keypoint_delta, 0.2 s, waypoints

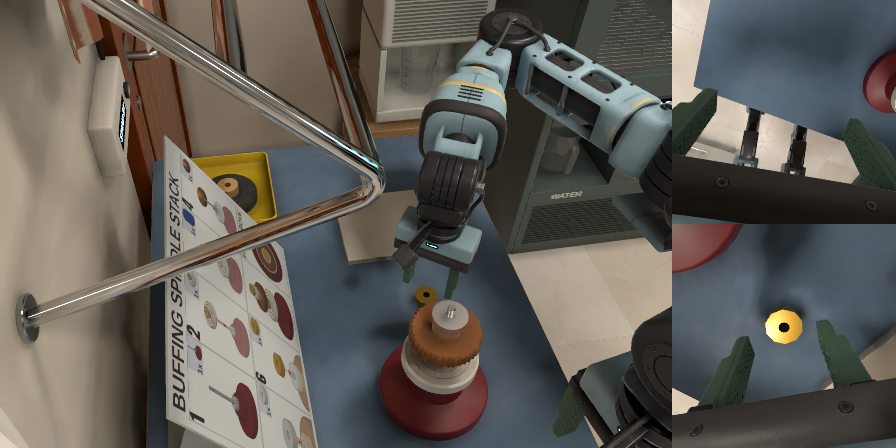R 154 779 630, 0 100 0, -90 0 44, 56. L 239 552 226, 0 100 0, -34 0 94, 110. Base. Camera 828, 1 72 69, 100 -2 0

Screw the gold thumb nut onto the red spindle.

R499500500501499500501499500 L500500500
